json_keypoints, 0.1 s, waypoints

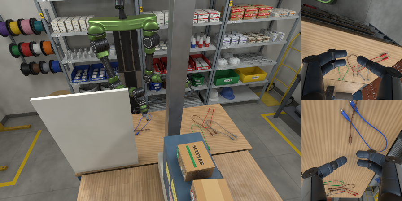R 532 97 147, -5 11 -99, -97 -22 2, 21, tips 0 -19 130, 12 18 130, -12 19 131. L 303 519 152, 22 4 -97, -17 99 0, 21, tips 0 20 130, 12 -18 130, -12 -19 130. Base. Camera 1506 30 1113, -78 9 -63, 14 99 -3
{"right": {"points": [537.7, 83.6, 266.0, 551.8, 101.6, 146.5, 512.1, 92.5, 147.3], "thumb": [0.0, -19.4, 129.8], "index": [11.5, 18.3, 130.4], "middle": [-11.5, 18.8, 130.6]}, "left": {"points": [276.0, 514.3, 269.0, 299.4, 539.3, 152.1, 306.3, 498.8, 152.1], "thumb": [0.0, 19.5, 129.9], "index": [11.5, -18.2, 130.4], "middle": [-11.5, -18.9, 130.5]}, "base": [0.0, 0.0, 0.000]}

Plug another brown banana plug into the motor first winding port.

{"right": {"points": [538.6, 84.0, 190.0, 555.1, 101.6, 70.6, 514.3, 95.5, 71.2], "thumb": [0.0, -19.3, 129.9], "index": [11.5, 18.2, 130.5], "middle": [-11.5, 19.7, 131.2]}, "left": {"points": [275.5, 513.9, 269.1, 299.3, 539.1, 152.4, 306.5, 498.1, 152.4], "index": [11.5, -18.1, 130.4], "middle": [-11.5, -19.4, 130.9]}, "base": [0.0, -0.3, 0.000]}
